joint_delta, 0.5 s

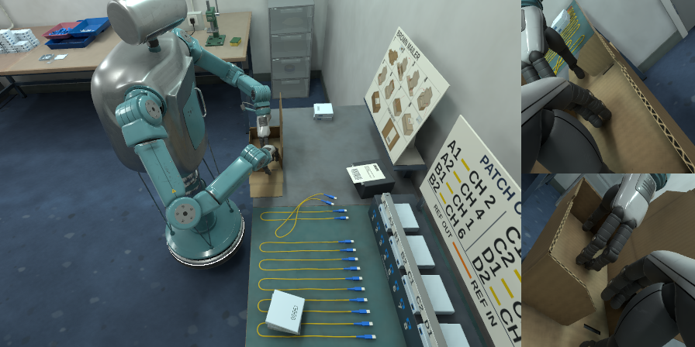R joints 29 42 -43 116 60 -52 -30, 427 -102 830, 19 14 -97, 29 94 19, 52, tips 15 13 124, 21 80 125, 4 81 125. L joints 45 31 -61 110 59 -64 -25, 398 33 816, 7 0 -100, -9 100 -1, 80, tips 15 1 124, 21 -94 125, 4 -94 125. Torso joints 292. Base. Camera 456 -878 1621, -7 68 -73, 100 2 -7

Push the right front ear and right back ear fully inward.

R420632571502737568337501t500500500i500500500m500501500 L494499496490497506493498t501498500i500501500m500501500 T501 B500500500
